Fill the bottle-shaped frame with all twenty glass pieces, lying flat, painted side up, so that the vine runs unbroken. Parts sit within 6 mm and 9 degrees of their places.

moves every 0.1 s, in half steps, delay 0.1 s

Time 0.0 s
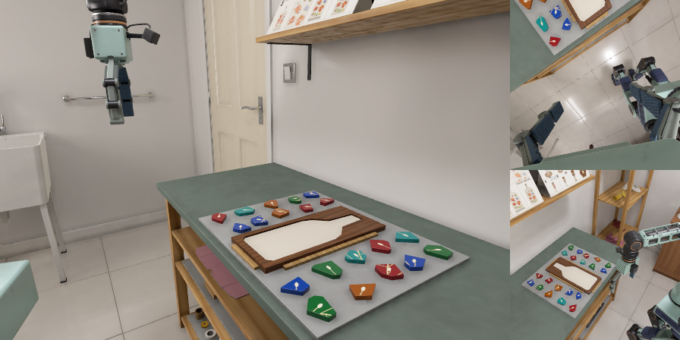C516 R429518425500600501521501402138e405445340

hold
R500496500
R500482500e500482500
R500466500e500464500
R500452500e500456500
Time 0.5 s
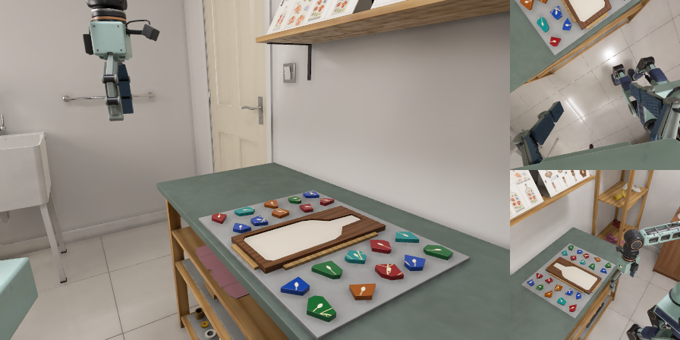C516 R429515425500600501521501402138e405443340

R500448500e500458500
R500452500e500458500
R500458500e500458500
R500460500e500458500
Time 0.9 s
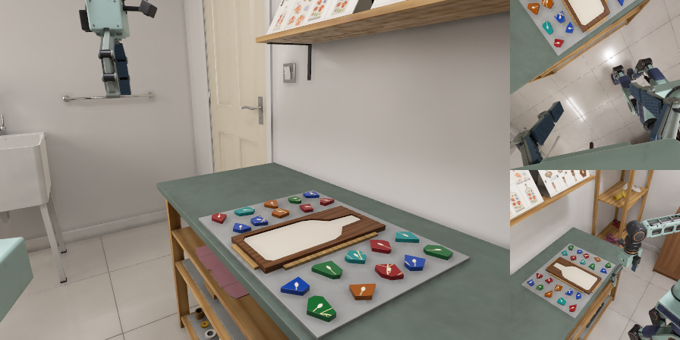C516 R429505425500600501521501402138e405434340

R500460500e500458500
R500468500e500458500
R500482500e500468500
hold
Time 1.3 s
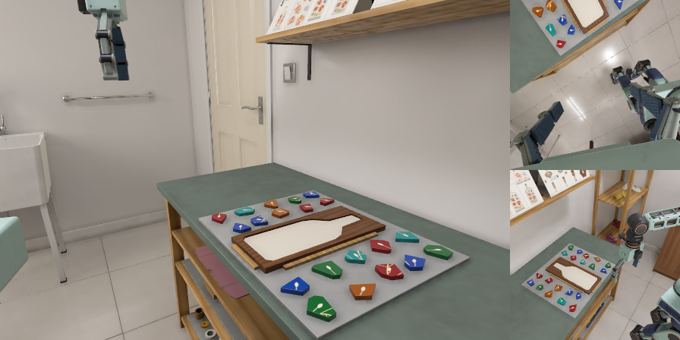C516 R429497425500600501521501402138e405425340

hold
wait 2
R500498500
hold
hold
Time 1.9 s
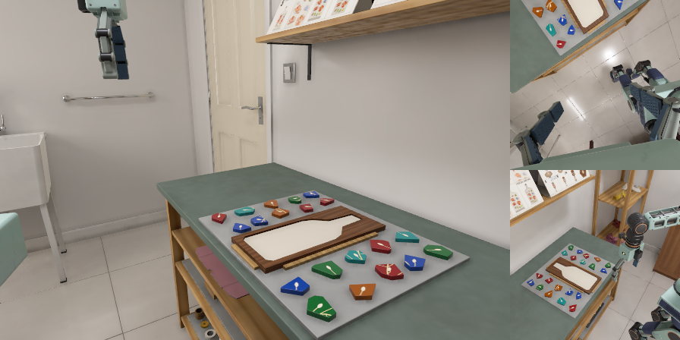C516 R429497425500600501521501402138e405423340

Re510500498
hold
hold
hold
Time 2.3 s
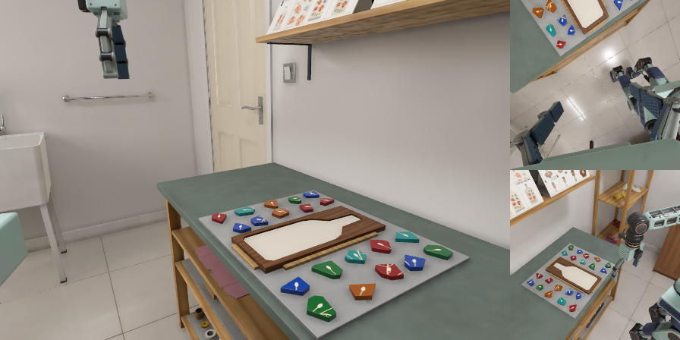C516 R430497425500600501521501402138e406423340

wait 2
B501501500
B505504503
B512509509
B521515515
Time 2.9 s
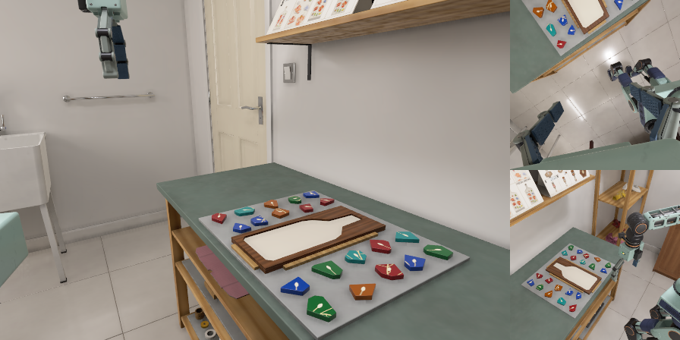C516 R430497425500600501522501402138e407423341

B529522520
B536527525
B541531529
B544534531
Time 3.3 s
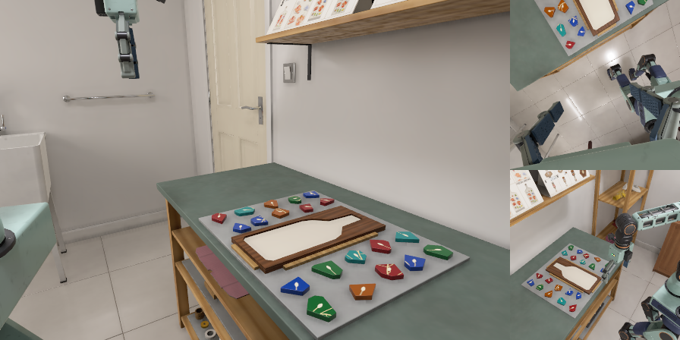C516 R433497439500600501527501404138e415423353

B546536533
B547537533
B547536533
B545534532
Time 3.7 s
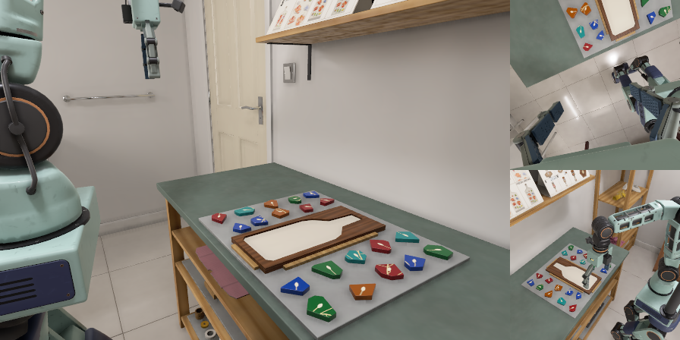C516 R437497463500600501537501407138e428423375

B541531529
B535527525
B530523521
B522517516
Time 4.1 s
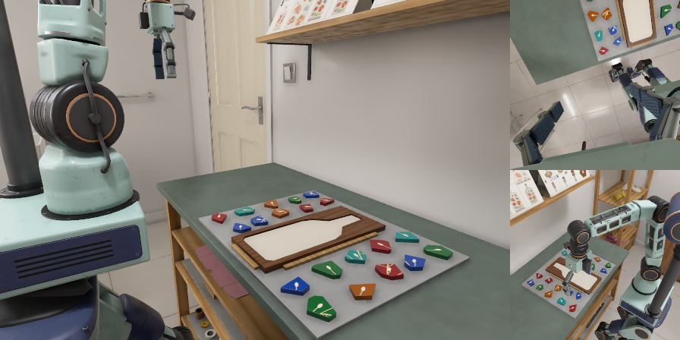C516 R439497484500600501545501411138e438423396

B515511510
hold
hold
hold
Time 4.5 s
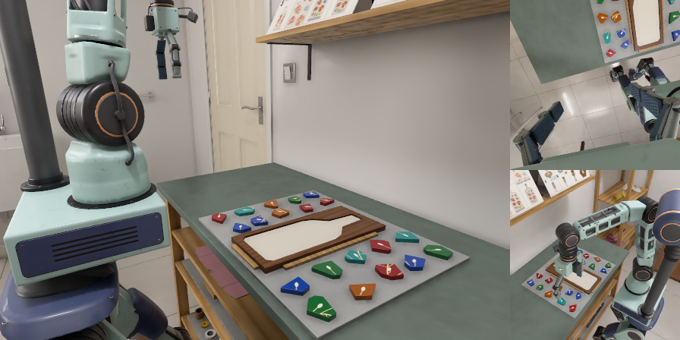C516 R440497493500600500548500412138e441423404

hold
hold
hold
hold
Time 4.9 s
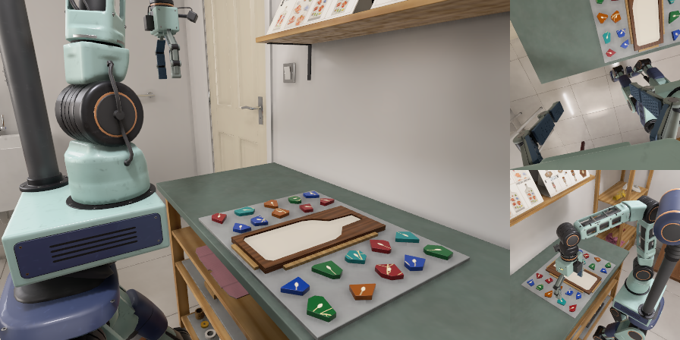C516 R440497492500600501547501412138e441423404

R511512496500506500460
R525528493500512500460
R547552485500524500460
R566572478500534500460
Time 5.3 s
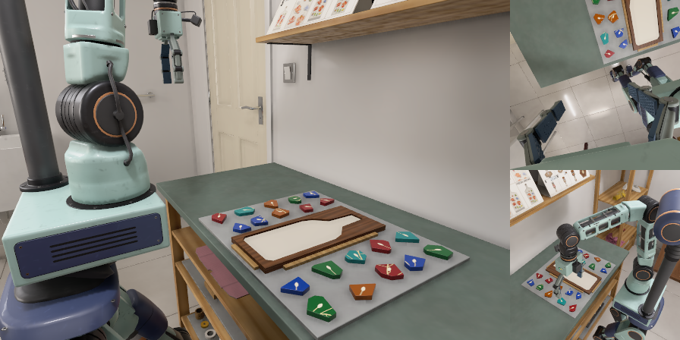C516 R443501491500600501542501409127e441423403

R575582475500538500460
R575582475500538500460
R575582475500540500462
R575582475501540498500
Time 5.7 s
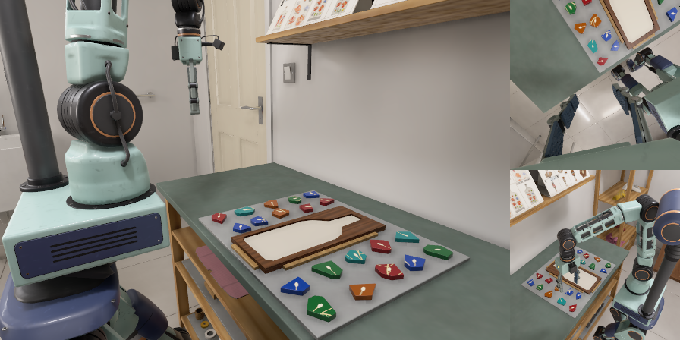C516 R460519486499600500514500401071e443423403

R575582475500538497500
R575582475498538499500
R575584475500538500500
R573584476501538498500
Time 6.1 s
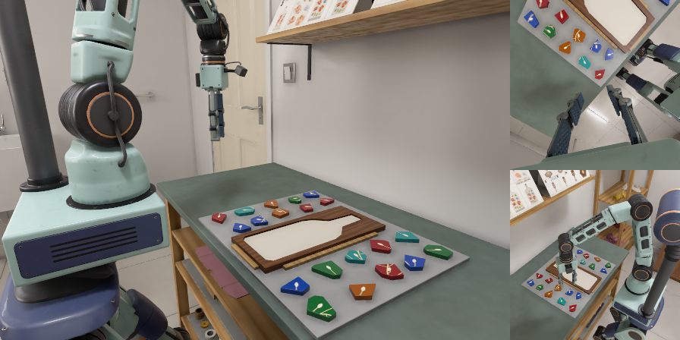C516 R476537480499600500484500401055e450425407

R575582475500540497500
R575582475500540497500
R575582478501538498500
R575582478501538498500
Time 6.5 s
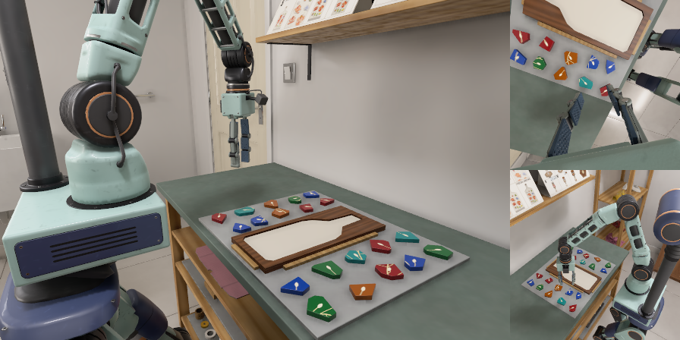C516 R492555475500600500456500410055e461429414

R576582476501540498500
R571578477501538498500
R554558483501526498500
R532536491500516497500
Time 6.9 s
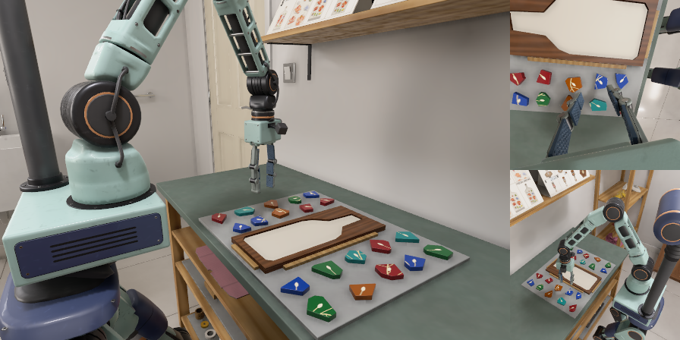C516 R508573470499600500433499426055e473437421

R515516495500508497500
hold
hold
hold
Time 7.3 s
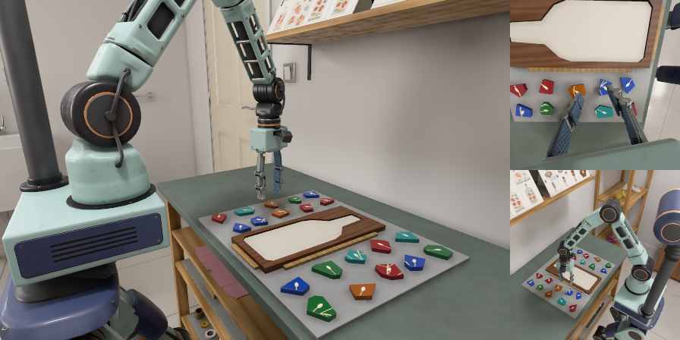C516 R511576469500600500429500430055e477440423

R515498507500502500500
R532498515500504500500
R561500527500508500500e535526509
R585498539500510500500
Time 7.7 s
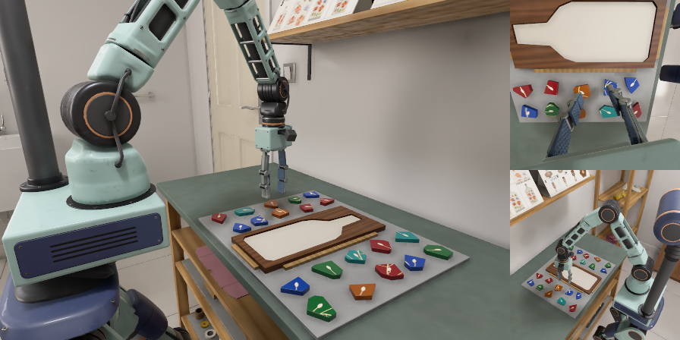C516 R516576471500600500428500431055e478441424

R600498544500512500500
R594498542500512500500
R569498531501510498500
R544498520501506498500
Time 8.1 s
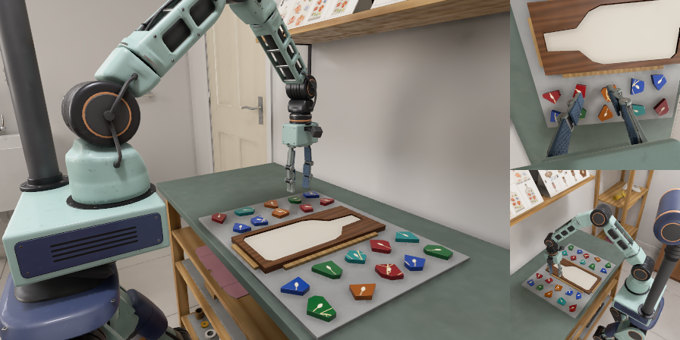C516 R536575480499600499422499438055e488451428

R521498510
hold
hold
hold
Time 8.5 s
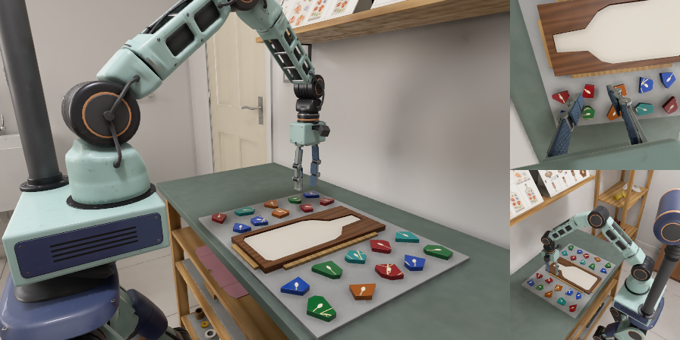C516 R540575481500600500421500439055e491455430

R504500493501488498500
R507500482500472500500
R516500466500446500500
R522500453500422500500
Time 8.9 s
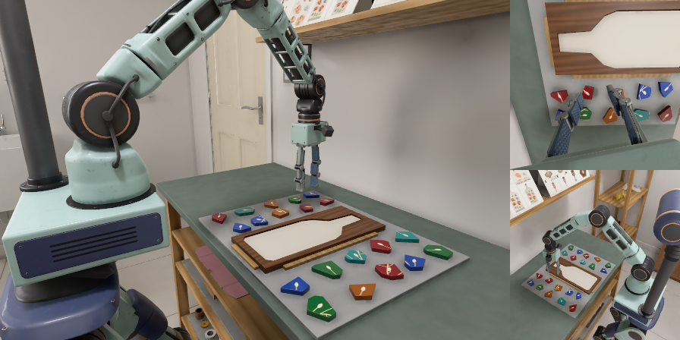C516 R541575479500600500431500428055e491454428

R525500447502412501500e531498442
R526500446502412501500
R526502446500412500500
R525502447500410500500
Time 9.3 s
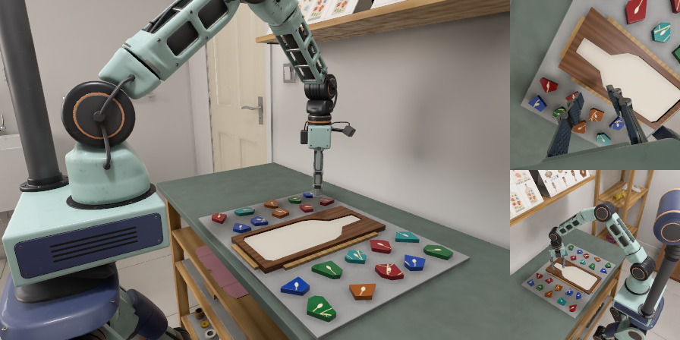C516 R547575467500600500489500401055e497453417

R526502449499410502500
R526502446499412502500
R526500446502410501500
R525500447502412501500e522512437
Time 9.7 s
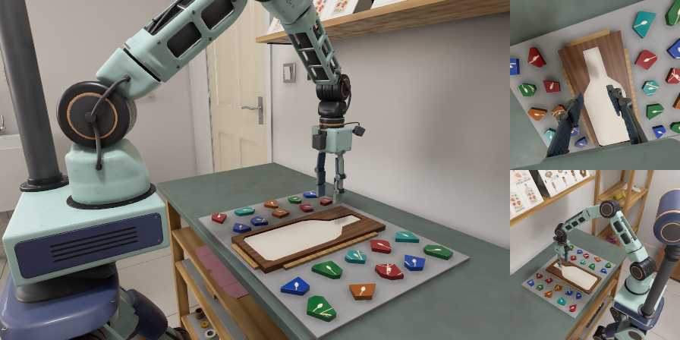C516 R552575455500600500554500416055e502454406

R527502447500412500500e521516439
R527502447500410500500e519516442
R525500447500410500500
R525500447500412500500
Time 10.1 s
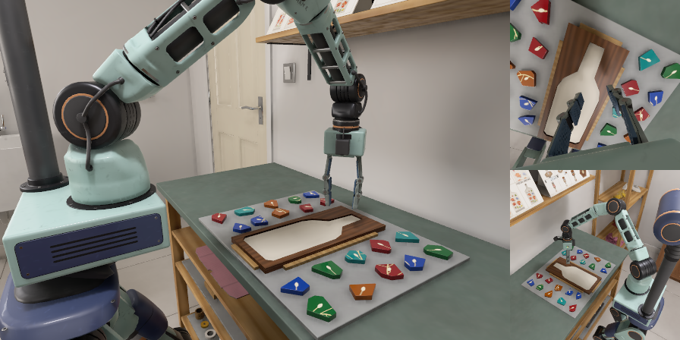C516 R558576444500600500595500468055e506457393

R526502446500410500500
R527502447500412500500
R526502446500410500500
R525500450500414500500e509526444
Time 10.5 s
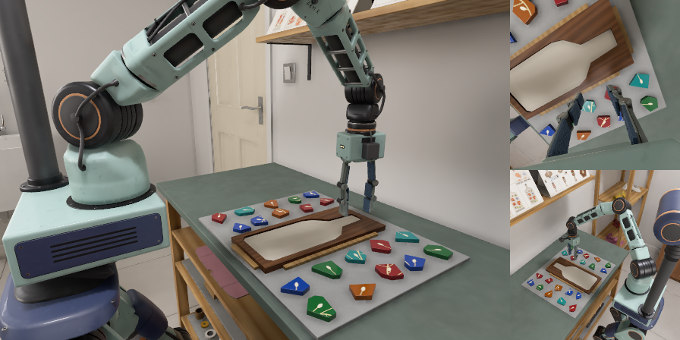C516 R563576432500600500594500534055e509461381

R519500463500436500500
R512502476500462500500
R505500491500482500500
R500500497500494500500
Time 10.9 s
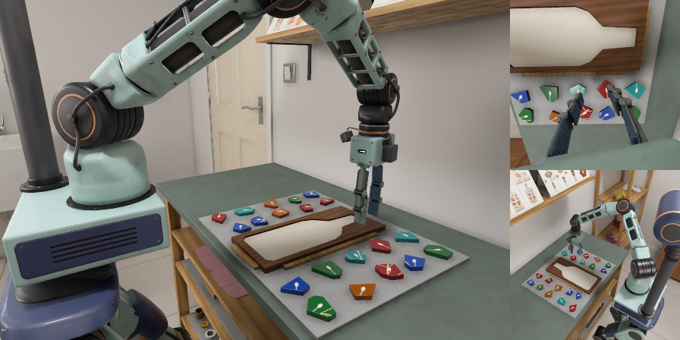C516 R567576424500600500572500569055e510465372

R500500500
hold
R498500499
R487500494500502500500
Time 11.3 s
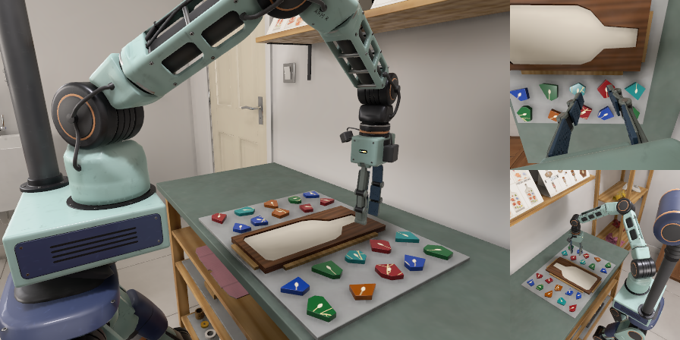C516 R567576424500600500571500570055e510465372

R471500488500504500500
R444498476500508500500
R421496466500510500500
R408494460500512500500
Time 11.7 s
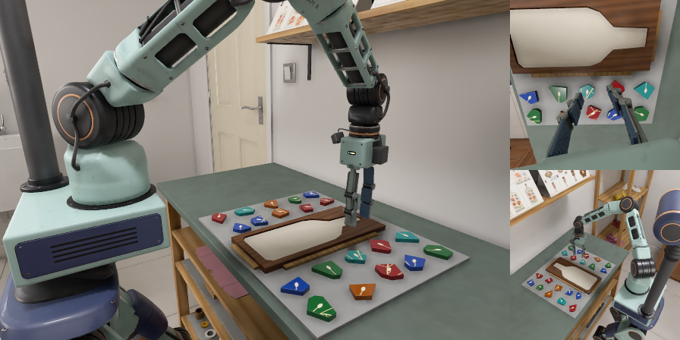C516 R558576421500600500574500567055e507460369

R411494462500512500500
R434496472500508503500e463466481
R461500484500504503500e481484486
R482502493e492496493
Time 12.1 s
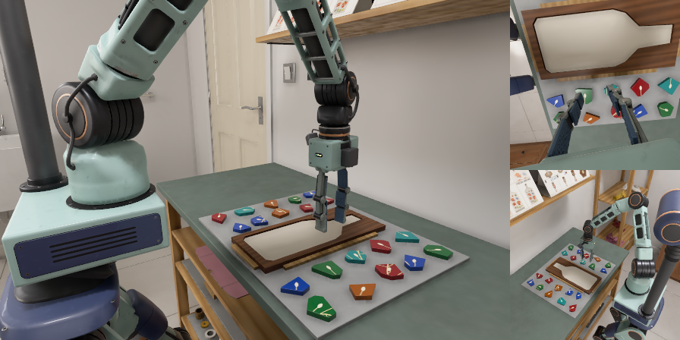C516 R542575414501600500579499562055e495449365

Re500500497
hold
hold
R515498505500496500503
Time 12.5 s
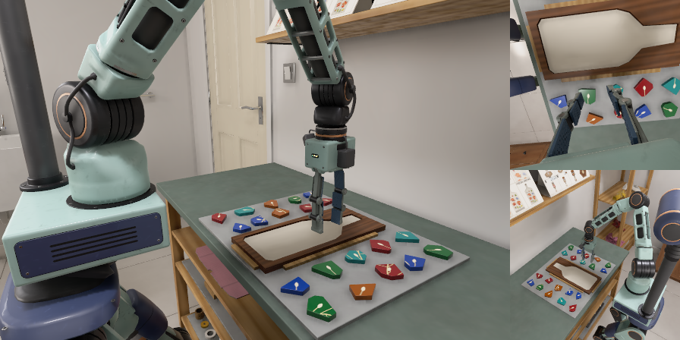C516 R540575413500600500579500561055e494448364

R531498511500490500500
R557510520500478500500
R580522527500468500500
R593532530500464500500
